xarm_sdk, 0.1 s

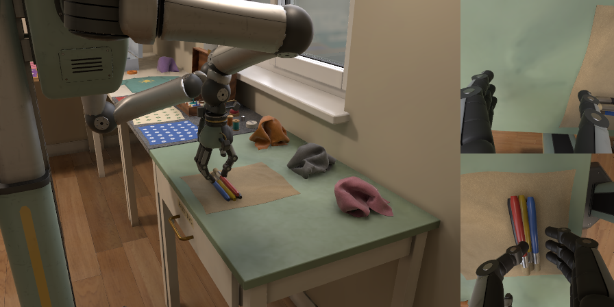R 365 -11 819, -1 1 -100, -100 2 1, 26, tips 0 -23 145, 23 21 147, 0 21 147, -23 21 147. L 443 198 818, 0 0 -100, 0 -100 0, 126, tips 0 76 145, 23 -74 147, 0 -74 147, -23 -74 147. Base. Camera -33 -996 1327, 38 84 -39, 91 -41 -1
right.set_servo_cartesian([364.9, -11.2, 818.8, 179.4, 0.4, -91.2])
right.set_gripper_position(172)
right.move_thumb(0.0, -22.6, 145.1)
right.move_index(23.0, 20.9, 146.9)
right.move_middle(0.0, 20.6, 147.1)
right.move_ring(-23.0, 20.8, 147.4)
left.set_servo_cartesian([442.9, 197.5, 818.3, -180.0, 0.1, 0.0])
left.set_gripper_position(850)
left.move_thumb(0.0, 75.7, 144.9)
left.move_index(23.0, -74.1, 146.5)
left.move_middle(0.0, -74.1, 146.5)
left.move_ring(-23.0, -74.1, 146.5)
base.move(0.0, 0.0, 0.0)

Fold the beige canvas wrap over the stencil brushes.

right.set_servo_cartesian([333.7, -3.5, 813.8, 178.3, 0.5, -91.3])
right.set_gripper_position(174)
right.move_thumb(0.0, -22.4, 145.1)
right.move_index(23.0, 20.6, 146.8)
right.move_middle(0.0, 20.3, 147.1)
right.move_ring(-23.0, 20.5, 146.4)
left.set_servo_cartesian([442.8, 197.8, 818.3, -180.0, 0.1, 0.0])
